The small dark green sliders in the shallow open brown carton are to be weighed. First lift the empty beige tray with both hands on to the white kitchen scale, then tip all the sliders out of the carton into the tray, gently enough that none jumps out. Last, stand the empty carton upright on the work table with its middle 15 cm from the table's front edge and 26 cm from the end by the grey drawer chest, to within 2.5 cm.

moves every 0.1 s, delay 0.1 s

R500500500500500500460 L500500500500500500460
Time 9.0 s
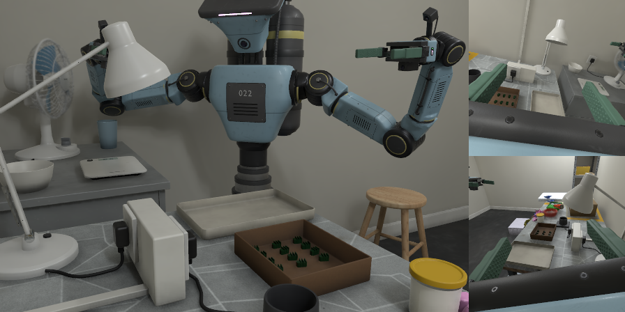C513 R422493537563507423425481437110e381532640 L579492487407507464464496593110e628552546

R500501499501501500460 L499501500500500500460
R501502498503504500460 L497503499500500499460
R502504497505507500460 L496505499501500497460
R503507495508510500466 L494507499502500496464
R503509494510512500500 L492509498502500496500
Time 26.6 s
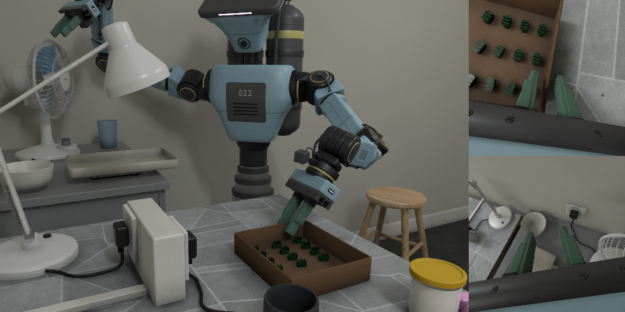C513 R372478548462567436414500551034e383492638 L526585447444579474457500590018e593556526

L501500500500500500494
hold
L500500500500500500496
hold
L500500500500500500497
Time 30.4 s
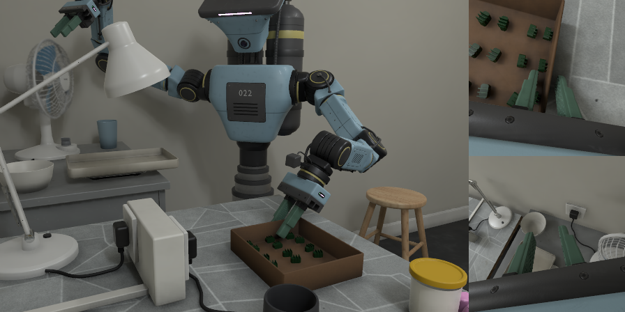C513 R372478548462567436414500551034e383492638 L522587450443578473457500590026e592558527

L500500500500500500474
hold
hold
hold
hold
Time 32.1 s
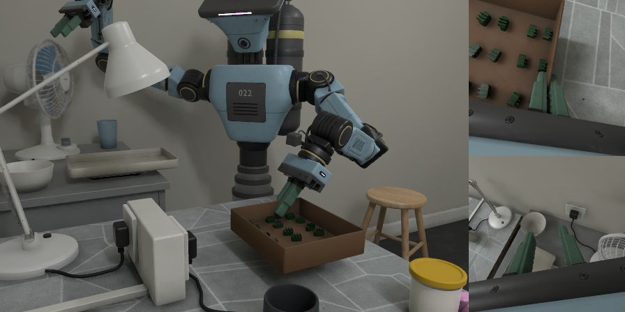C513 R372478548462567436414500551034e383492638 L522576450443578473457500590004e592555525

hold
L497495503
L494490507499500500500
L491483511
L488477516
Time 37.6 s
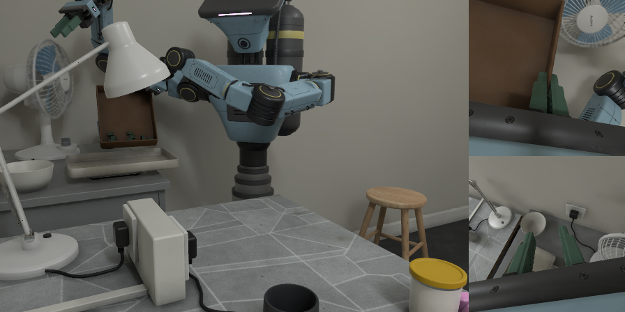C513 R372478548462567436414500551034e383492638 L415517578418539542483413547004e523529531

L508494477517500506500
L508495476517501506500
L509496474517500506500
L510498472517500506500
L510500471517500507500
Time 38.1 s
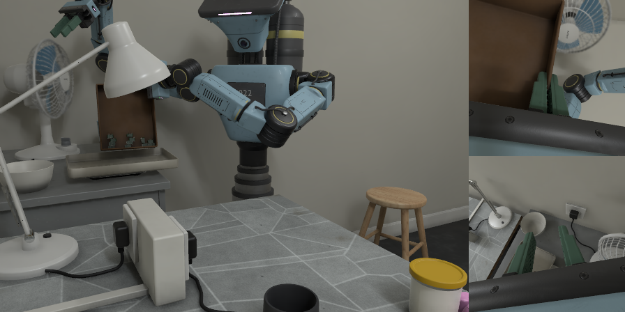C513 R372478548462567436414500551034e383492638 L420515566415516550493402520004e530541530

L510501471516500506500
L510500472516500506500
L510500473516500506500
L509501475515500506500
L508501477514500505500
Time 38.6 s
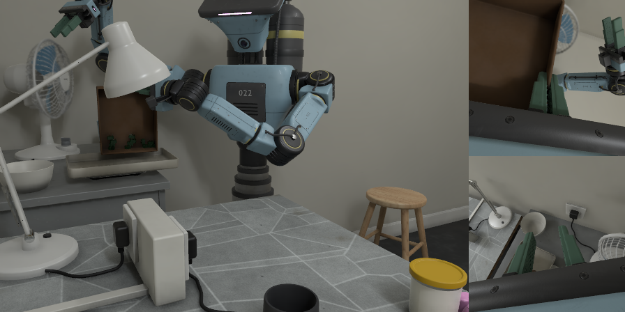C513 R372478548462567436414500551034e383492638 L425515550415490551505401489004e536556533

L507501480512500504500
L506502482511500504500
L506503483511500504500
L506503483511500504500
L506503482511500504500
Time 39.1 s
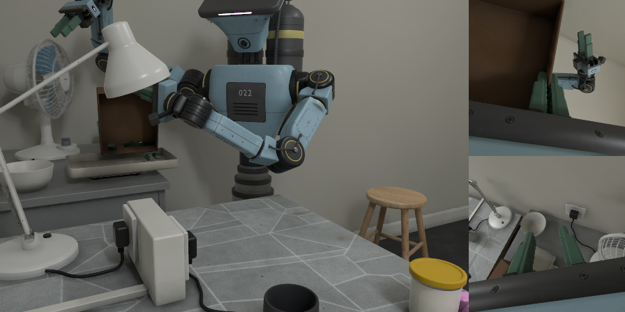C513 R372478548462567436414500551034e383492638 L429516539416471546513407465004e537565540

L506502483511500504500
L506502484510500504500
L506503484510500504500
L506504484511500504500
L505505485511500504500
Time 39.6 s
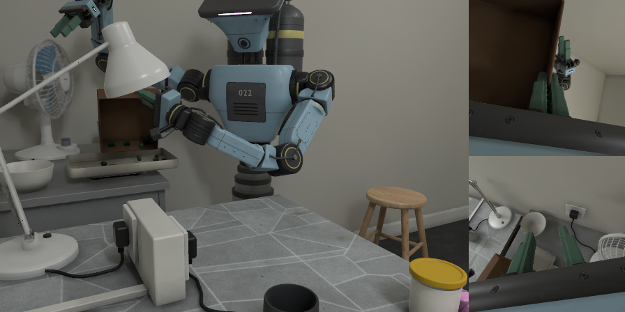C513 R372478548462567436414500551034e383492638 L432517530419457540519416449004e536569543

L504504488509500503500
L503503492506500502500
L502501495
hold
hold
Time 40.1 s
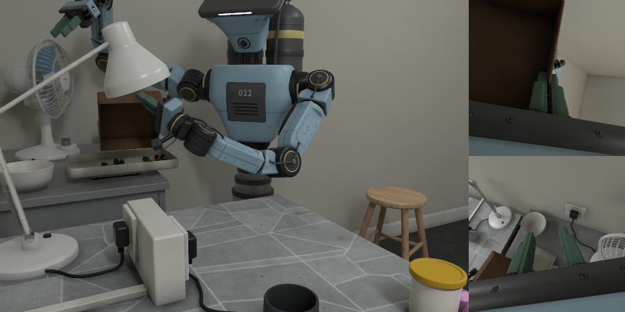C513 R372478548462567436414500551034e383492638 L434519525421450535522423440004e536571546

hold
L499498504498500499500
L497494508494500498500
L496490512490500497500
L495487515486500495500
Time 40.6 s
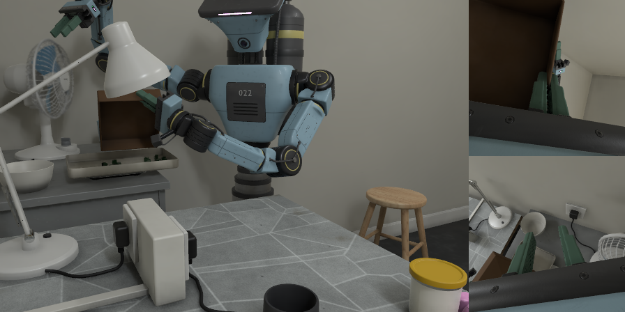C513 R372478548462567436414500551034e383492638 L433517528420454538520419445004e536570545

L494486519484500494500e501484483
L493486522483500494500
L492486523482500494500
L493487522482500493500
L494490519482500493500
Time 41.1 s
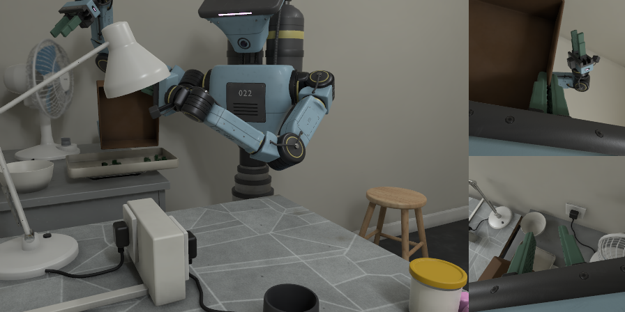C513 R372478548462567436414500551034e383492638 L430510539416477549510404473004e537561536

L496492517482500494500
L498494511482500494500
L500495507482500494500
L501498505482500493500
L501499504482500493500
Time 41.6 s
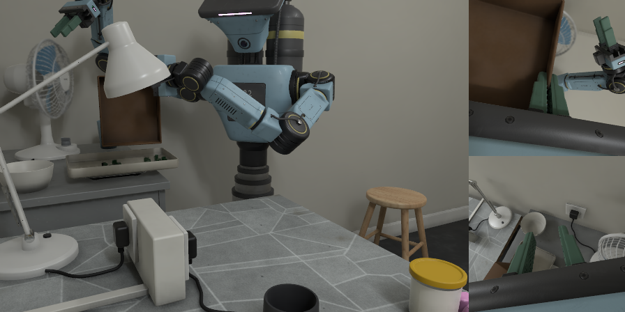C513 R372478548462567436414499551034e383492638 L428507546415505552498400507004e537545527

L502500503482500494500
L502501503482500494500
L503503501483500494500
L505505499482500493500
L508507495482500493500
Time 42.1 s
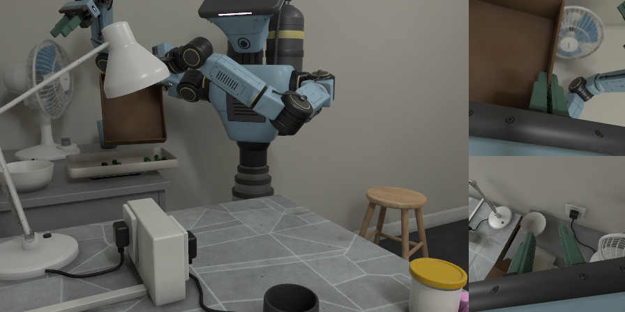C513 R372478548462567436414500551034e383492638 L430508547417535544485411542004e539528521

L511508490482500493500
L515511485482499493500
L519513480482499493500
L523515476483499493500
L525517471483499493500e520495493
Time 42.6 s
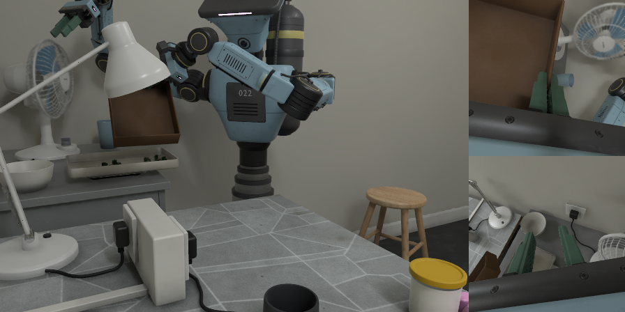C513 R372478548462567436414500551034e383492638 L437513539422556529475430567004e544520518

L527519468482499493500
L528519467482499493500
L528519466482498493500
L528520465482498493500
L529520465483499493500
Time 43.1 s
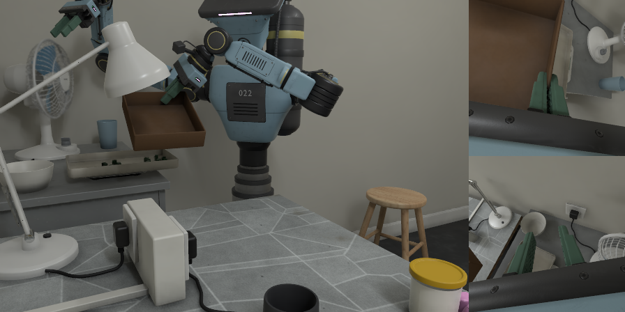C513 R372478548462567436414500551034e383492638 L452524522430571505465460585004e556518515

L528519466484499493500
L522516471486499494500
L517512478489499496500
L510507488
hold
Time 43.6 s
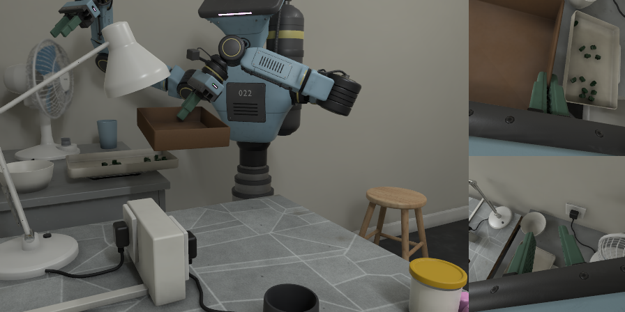C513 R372478548462567436414500551034e383492638 L465533506438577485461486591004e568517513

L500500500500500499500
hold
hold
R501500500501500500540 L507505497499500500500
R501501500501500499540 L516512493498499500500
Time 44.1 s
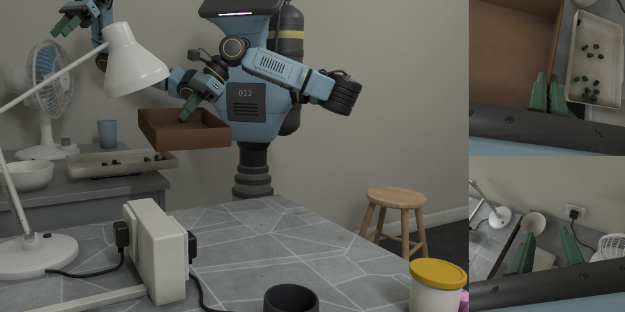C513 R372478548462567436414499551034e383492638 L465533506438577485461486591004e568517513

R501502500502500499540 L526519488498499500500
R501502501503500498540 L532523485498499499500
R502503501504500498540 L536526484498500499500
R502503501504500498527 L539528483497500498500
R503504502504500497500 L539528483497499498500
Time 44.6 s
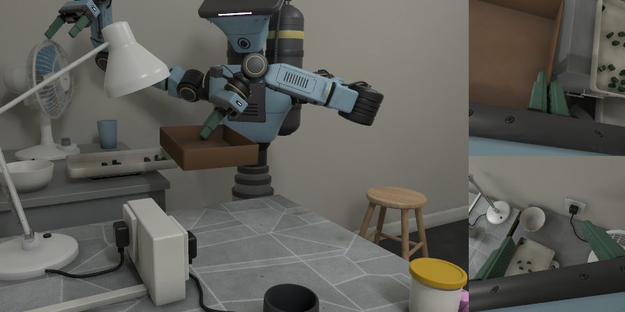C513 R373480549464572440414499550110e383490636 L483546498439577481460491591004e588526515

R503504502505500496500 L539528483497499498500
R503504502506501496500 L539528483498499499500
R503504501507501497500 L538527483498499499500
R503505502507500496500 L539528483497499498500
R503505502506500496500 L539529483497499498500
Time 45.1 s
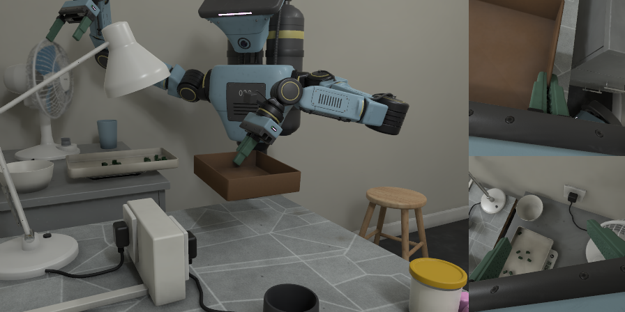C513 R374482549469580448414499551110e384488634 L502560490441578477458495591004e603531520

R503504502506500497500 L537530484497499499500
R503504501505500497500 L534532485498499499500
R503503501504500497500 L527534488
R502503501504500497500 L521535491499500499500e512506510
R501503501504500498500 L513529494e508504507
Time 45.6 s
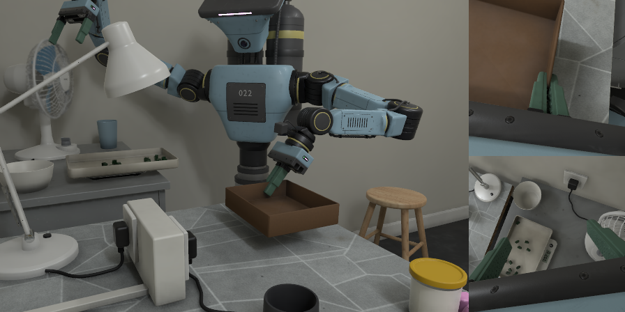C513 R376484550474586456414500551110e385486631 L520578482443578473457499590004e617536529

R501502501503500499500 L508521496
R501501501 L504515498
R501501500501500499500 L503511499
L502505499
R500500500
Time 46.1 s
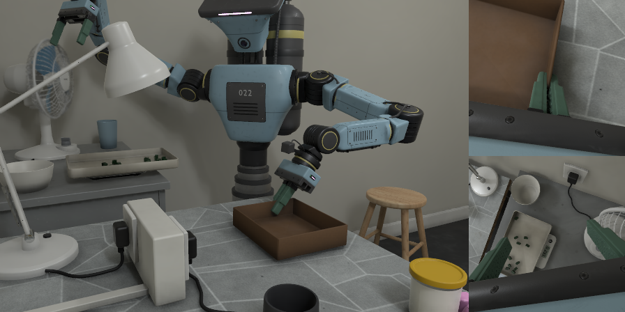C513 R376485551476588459414500551110e385485630 L524587480443578473457500590004e620538531

L500500500
hold
L500500500500500500533
L500500500
L500501500
hold
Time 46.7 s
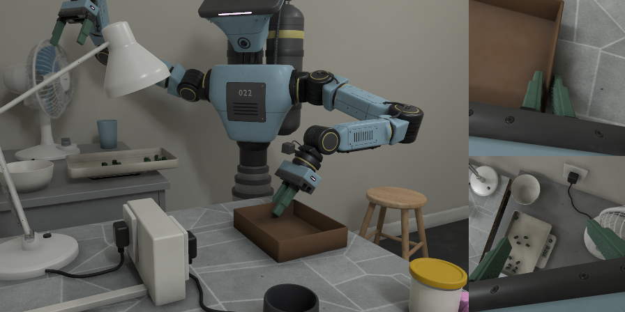C513 R376485551476588459414500551110e385485629 L524587480443578473457500590022e620539532

L500500500
L500493500
L500483500
L501472500
L502463501
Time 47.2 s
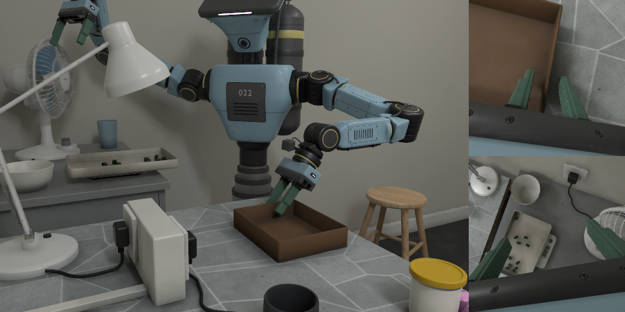C513 R376485551476588459414500551110e385485629 L524584480443578473457500590037e620538531

L506457502500499501500
L512454502499498502500
L519456504499498502500
L523459506499498502500
L523463506499497502500
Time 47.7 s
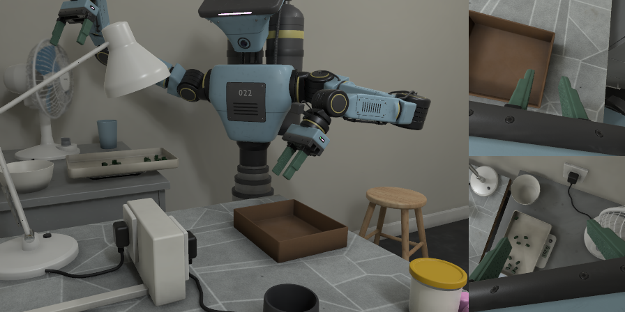C513 R376485551476588459414500551110e385485629 L530560482442576470454500589037e627527535

L521468505499497502500
L515477503
L510485502500499501500
L504494501
L501498500
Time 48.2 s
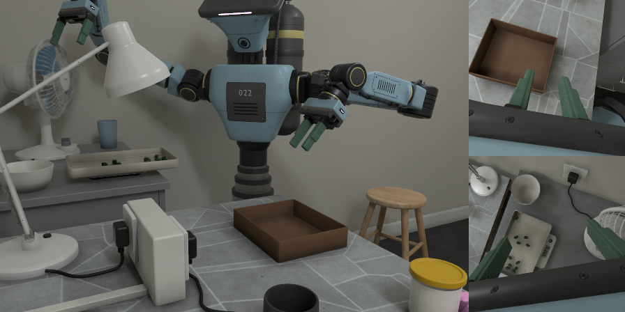C513 R376485551476588459414500551110e385485629 L539547484441574467451500587037e633523540

hold
hold
hold
hold
hold
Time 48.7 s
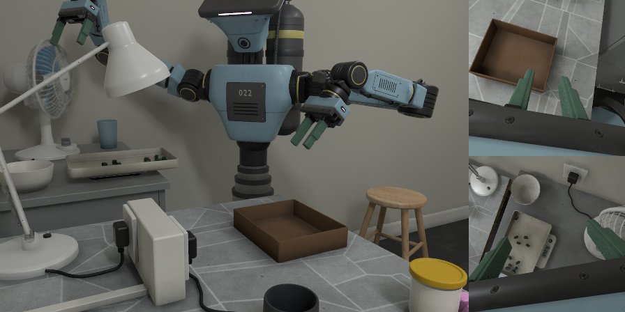C513 R376485551476588459414500551110e385485629 L539546484441574467451500587037e633523540

hold
hold
hold
hold
hold
